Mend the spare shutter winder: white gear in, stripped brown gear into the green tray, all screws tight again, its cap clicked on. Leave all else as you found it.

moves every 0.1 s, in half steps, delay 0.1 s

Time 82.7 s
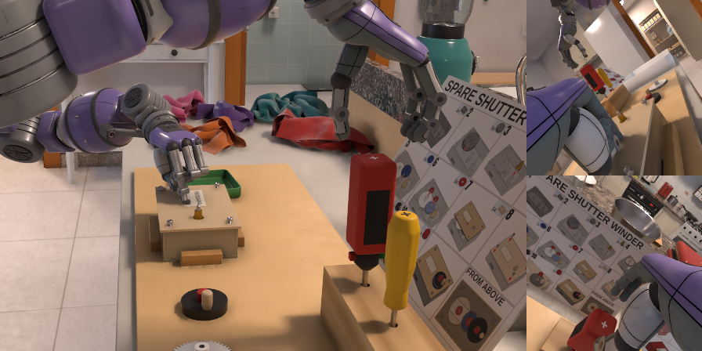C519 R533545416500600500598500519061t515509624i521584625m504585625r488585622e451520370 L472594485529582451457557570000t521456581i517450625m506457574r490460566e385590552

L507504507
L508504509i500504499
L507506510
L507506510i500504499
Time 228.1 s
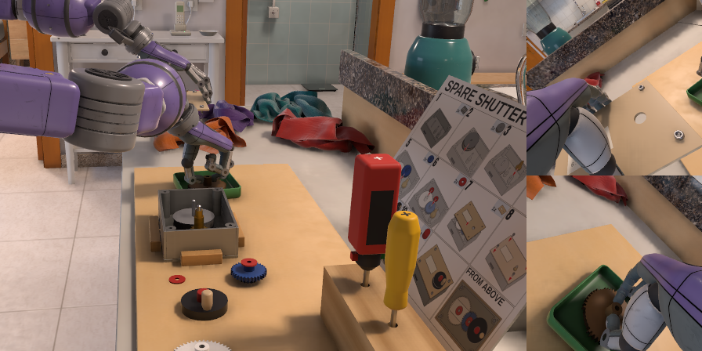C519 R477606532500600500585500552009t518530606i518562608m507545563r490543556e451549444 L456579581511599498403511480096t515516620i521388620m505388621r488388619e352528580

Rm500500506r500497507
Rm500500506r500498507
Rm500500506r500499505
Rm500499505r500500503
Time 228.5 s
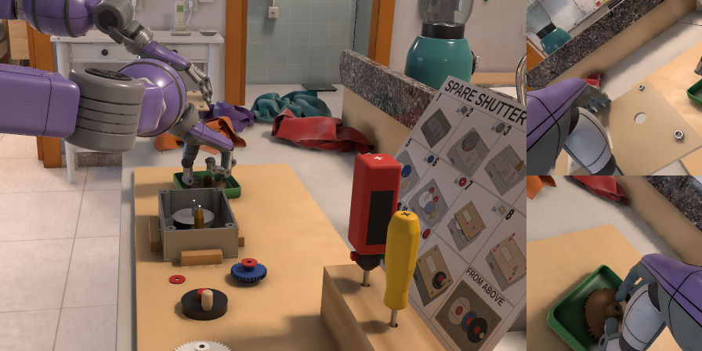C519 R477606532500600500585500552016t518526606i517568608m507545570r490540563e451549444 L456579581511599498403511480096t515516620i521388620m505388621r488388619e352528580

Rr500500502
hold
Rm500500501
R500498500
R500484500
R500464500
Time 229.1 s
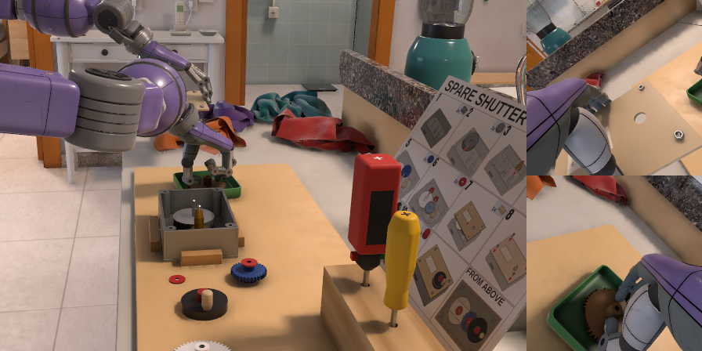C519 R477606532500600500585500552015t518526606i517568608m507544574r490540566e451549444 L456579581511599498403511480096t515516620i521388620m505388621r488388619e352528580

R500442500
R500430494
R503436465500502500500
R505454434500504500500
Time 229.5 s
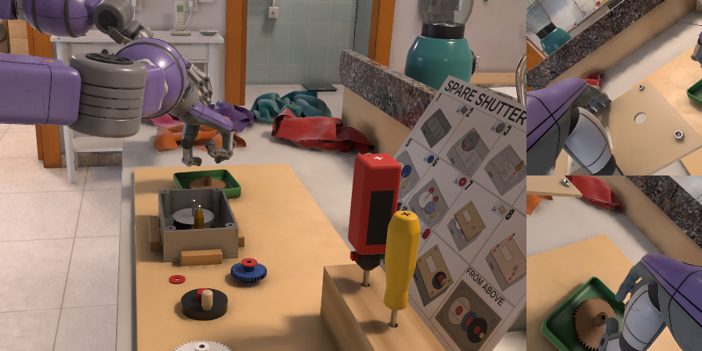C519 R477595532501600500585499552015t518526606i517568608m507544574r490540566e453543443 L456579581511599498403511480096t515516620i521388620m505388621r488388619e352528580

R506474408500508500500
R507492397499508501500
R508500390499508501500e521510398
R508502393499508501500e514510399
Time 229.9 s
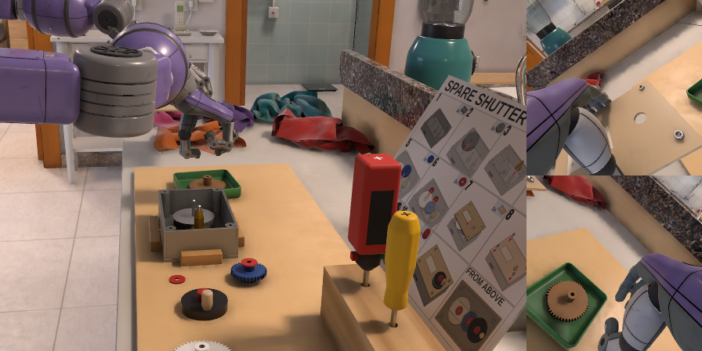C519 R479588514501600500588499548015t518526606i517568608m507544574r490540566e459540426 L456579581512599498403511480096t515516620i521388620m505388621r488388619e352528580

R507504388500508503500
R507504391499508501500
R507502388499508501500
R507502388499508501500
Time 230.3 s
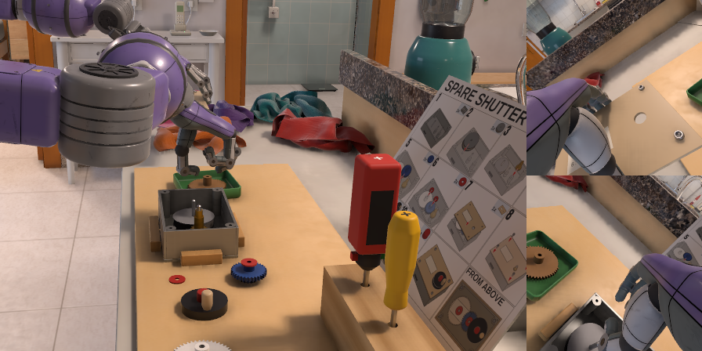C519 R480588492501600501590499543015t518526606i517568608m507544574r490540566e461541404 L456579581512599498403511480096t515516620i521388620m505388621r488388619e352528580

R507502391499508501500
R508502390499510501500
R507502391499508501500
R508500393499508501500
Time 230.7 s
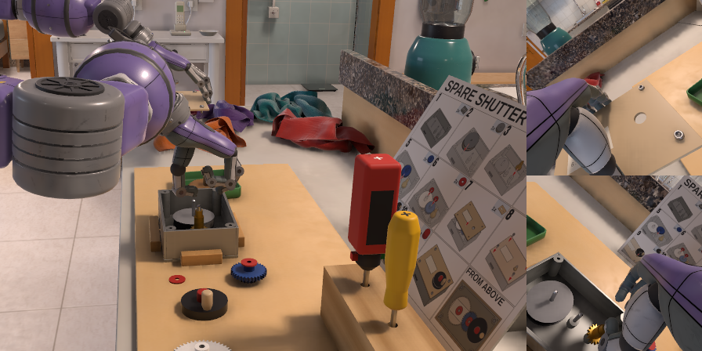C519 R482589468501600500593499537015t518526606i517568608m507544574r490540566e457541383 L456579581512599498403511480096t515516620i521388620m505388621r488388619e352528580

R508500390500508500500
R507500391500508500500
R507502391499508501500
R507502391499508501500
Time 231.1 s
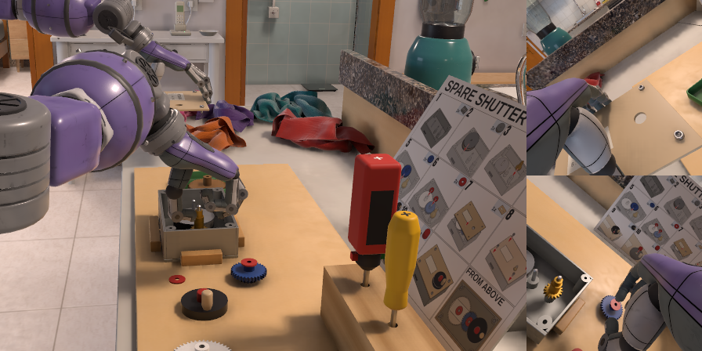C519 R484589446501600501595499532015t518526606i517568608m507544574r490540566e447540362 L456579581512599498403511480096t515516620i521388620m505388621r488388619e352528580

R507500391500508500500
R507500391500508500500
R507500391500508500500
R507502394499508501500
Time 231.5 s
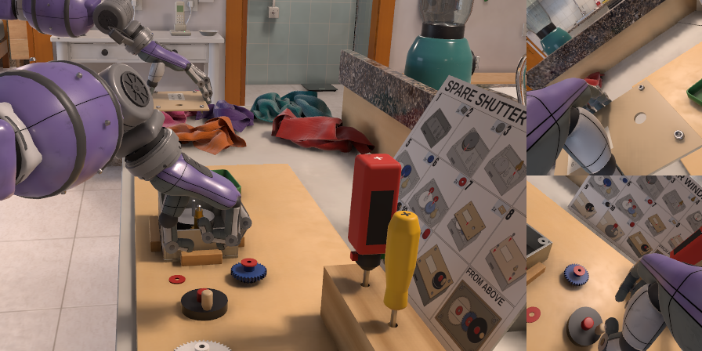C519 R485589422501600500596499527015t518526606i517568608m507544574r490540566e431538346 L456579581512599498403511480096t515516620i521388620m505388621r488388619e352528580

R508504396499508501500
R507510407500508500500
R503528438 Lm500502500r500506502
R500542476500502500500
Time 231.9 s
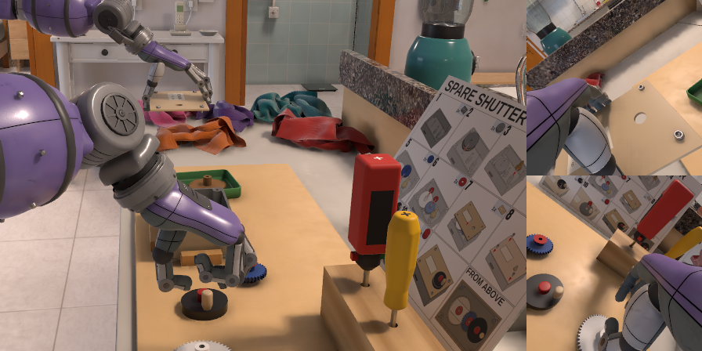C519 R487590401500600500598500521015t518526606i517568608m507544574r490540566e416536336 L456579581512599498403511480096t515516620i521388620m505388621r488388619e352528580

R500534494
hold
hold
hold
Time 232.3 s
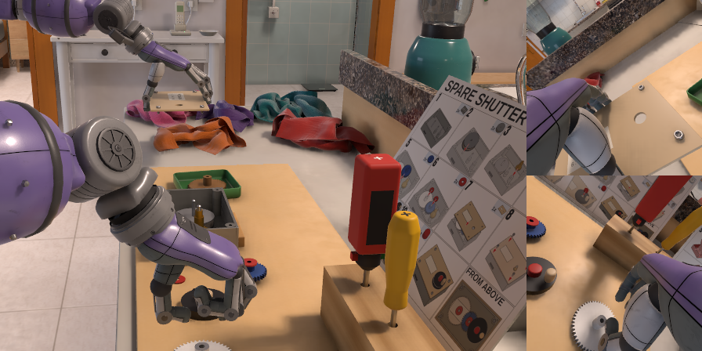C519 R487596397500600500598500520015t518526606i517568608m507544574r490540566e414537336 L456579581511599498403511480096t515516620i521388620m505387621r488388619e352528580

R501530499
R502558496
R500554497
R499536499
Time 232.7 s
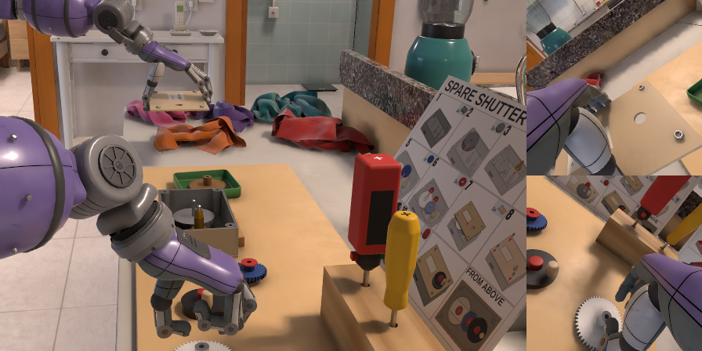C519 R487602397500600500598500520015t518526606i517568608m507544574r490540566e415538336 L456579581511599498403511480096t515516620i521388620m505387621r488388619e352528580

R500516500
hold
R500500500
hold
Rt500503500i501497499
Rt500505500i501495499
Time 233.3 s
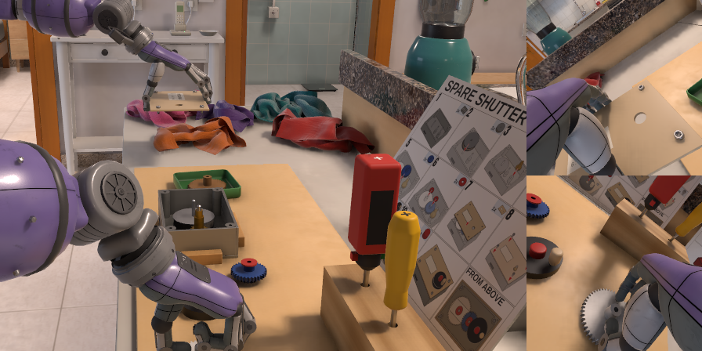C519 R487607397500600500598500520015t518526606i517568608m507544574r490540566e415539336 L456579581511599498403511480096t515516620i521388620m505387621r488388619e352528580

Ri501495500
Ri500495500
Ri500496500
Rt500502500i500495500
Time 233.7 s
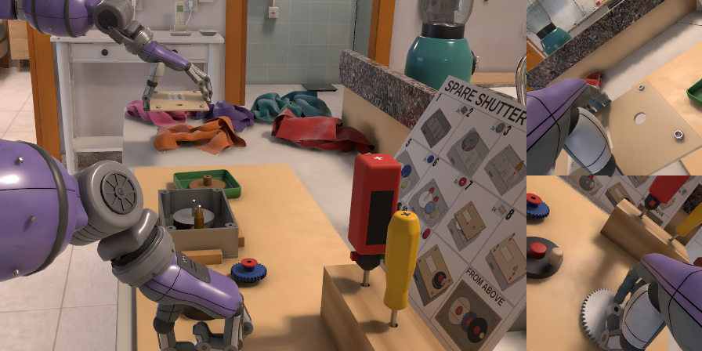C519 R487607397500600500598500520008t518531606i518562608m507544574r490540566e415539336 L456579581511599498403511480096t515516620i521388620m505387621r488388619e352528580

Rt500502500i501495500
Rt500499500i500499500
Rt500501499i500499499m500500499
Rt500504498i500497498m500500497r500500497
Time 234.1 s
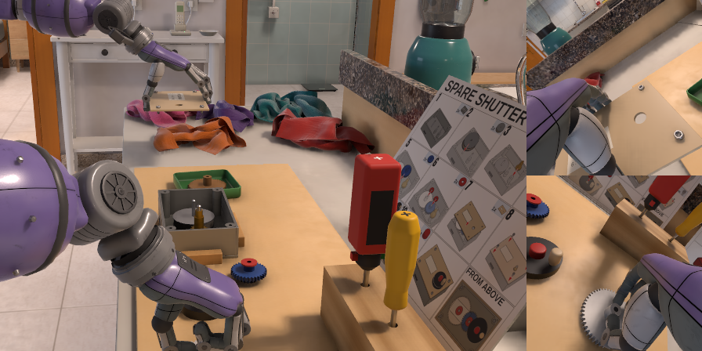C519 R487606397500600500598500520006t518531607i518559608m507544574r490540566e415539336 L456579581511599498403511480096t515516620i521388620m505387621r488388619e352528580

Rt501506497i501495497
Rm500500497r500500497
Rt500506498i501493497m500500497r500500497
Rm500500497
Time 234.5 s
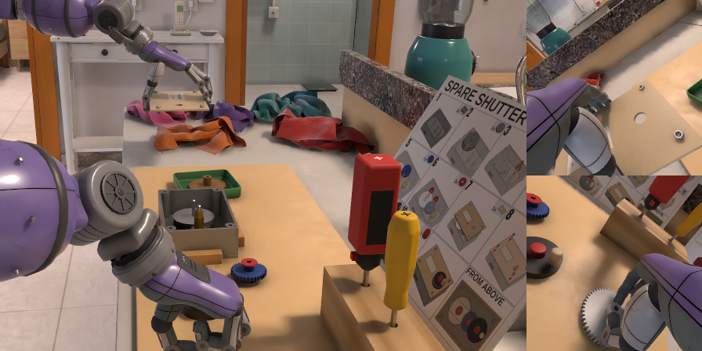C519 R487607397500600500598500520004t518533605i518559607m507544571r490540563e415539336 L456579581511599498403511480096t515516620i521388620m505387621r488388619e352528580

Rt500505498m500500497r500500497
R500498500m500500497r500501497
R500490500
R500474500m500500497r500501497
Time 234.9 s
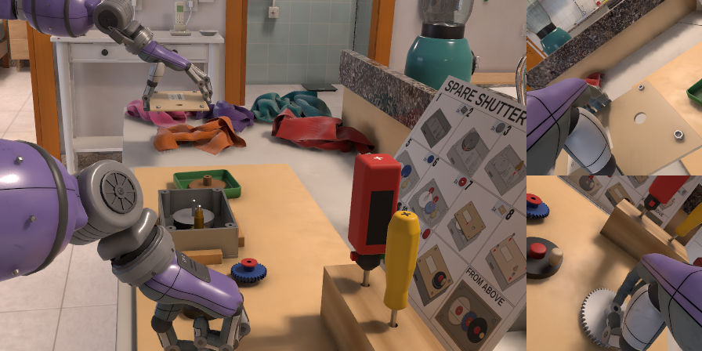C519 R487606397500600500598500520004t518533606i518559608m507544567r490541559e415539336 L456579581511599498403511480096t515516620i521388620m505387621r488388619e352528580

R500450500
R499430501m500500497r500501498
R500422508
R498426521500498500500e510482502
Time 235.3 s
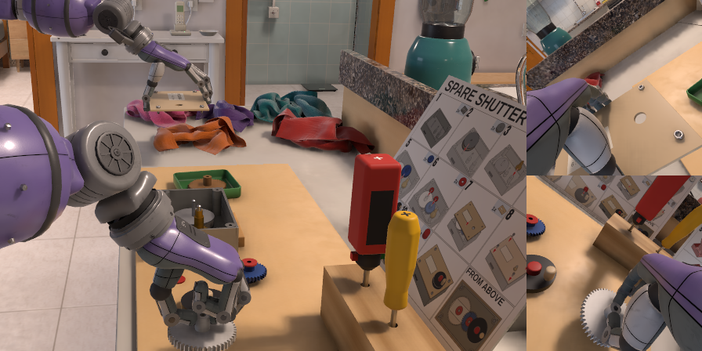C519 R487593398501600500598499520004t518533606i518559608m507544564r490542556e413536336 L456579581511599498403511480096t515516620i521388620m505387621r488388619e352528580

R495450554499494501500e535488514
R492474586499490501500
R489494601501490501500
R488498606501490501500
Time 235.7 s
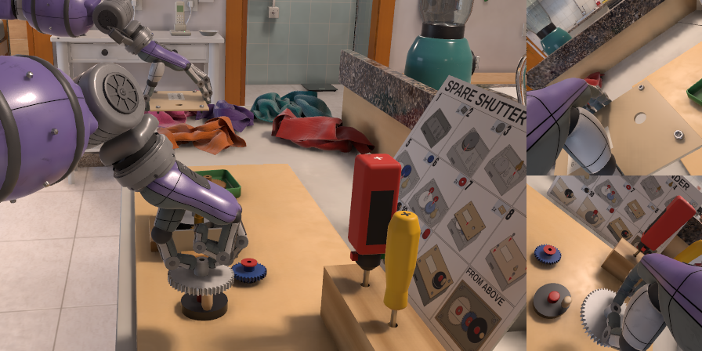C519 R485586413500600500597500526004t518533606i518559608m507544563r490542556e424535341 L456579581511599498403511480096t515516620i521388620m505387621r488388619e352528580

R488500608500488500500
R488500608500488500500e578506562
R488500606500488500500e573502566
R488500603500488500500
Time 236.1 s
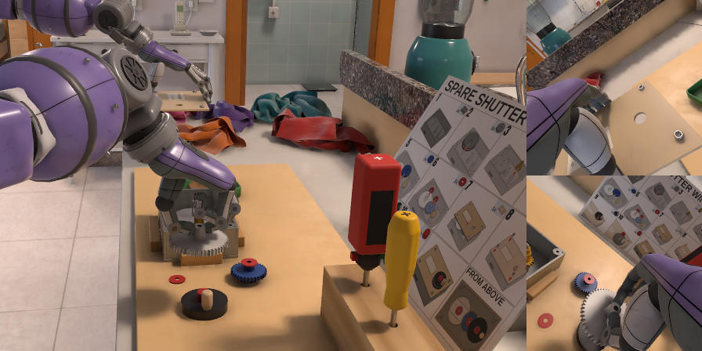C519 R483586433500600500595500533004t518533606i518559608m507544563r490542556e436537350 L456579581511599498403511480096t515516620i521388620m505387621r488388619e352528580

R488500606500488500500
R488500608501488499500
R488500606501488499500
R488500606500488500500
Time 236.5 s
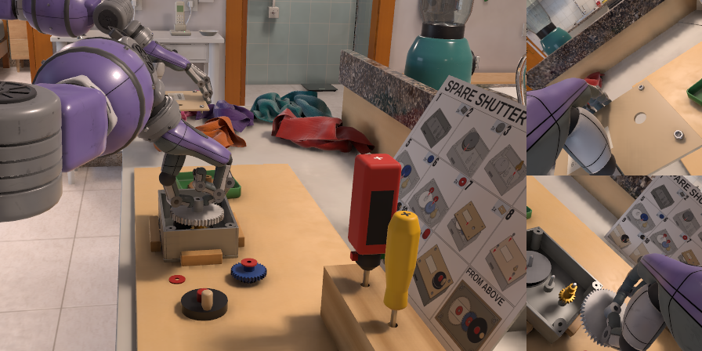C519 R480586455500600500591500541004t518533606i518559608m507544563r490542556e450538367 L456579581511599498403511480096t515516620i521388620m505387621r488388619e352528580

R488500606500490500500
R488500606500490500500e535494598
R488502603501488499500e525496593
R488506597501488499500
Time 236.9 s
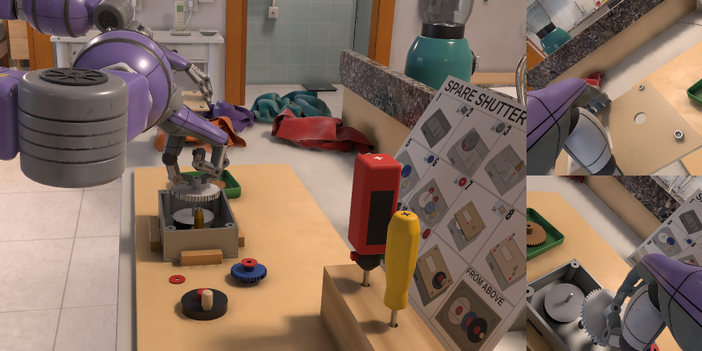C519 R477586478500600499588501548004t518533606i518559608m507544563r490542556e459539387 L456579581511599498403511480096t515516620i521388620m505387621r488388619e352528580

R493524561
R496540528
R498532507
hold
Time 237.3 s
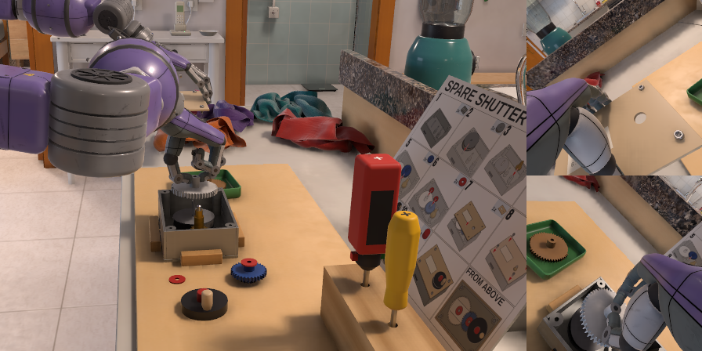C519 R476592489500600499586500551004t518533606i518559608m507544563r490542556e461541401 L456579581511599498403511480096t515516620i521388620m505387621r488388619e352528580

hold
R500500500500498500500
hold
hold
R499506496502500496500
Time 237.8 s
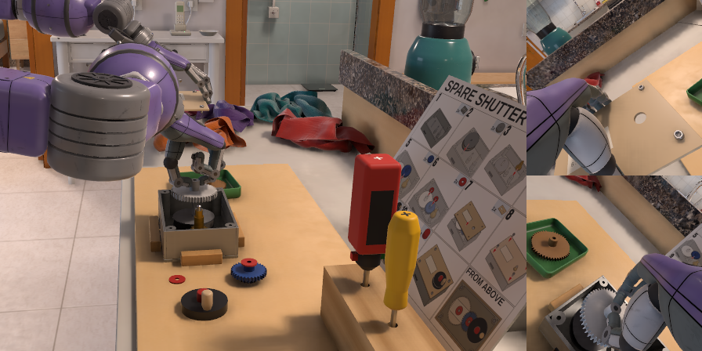C519 R476592489500600500585500552004t518533606i518559608m507544563r490542556e461542401 L456579581511599498403511480096t515516620i521388620m505387621r488388619e352528580

R497512494503500492500
R496516496
R499516499
R500510500
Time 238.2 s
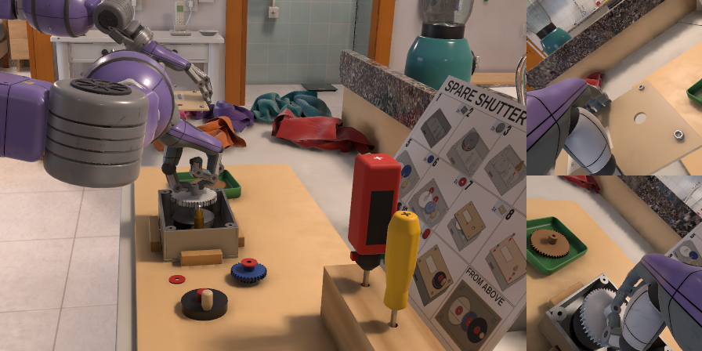C519 R476594489504600501585496552004t518533606i518559608m507544563r490542556e461544399 L456579581511599498403511480096t515516620i521388620m505387621r488388619e352528580

hold
hold
R500514500
R500526500
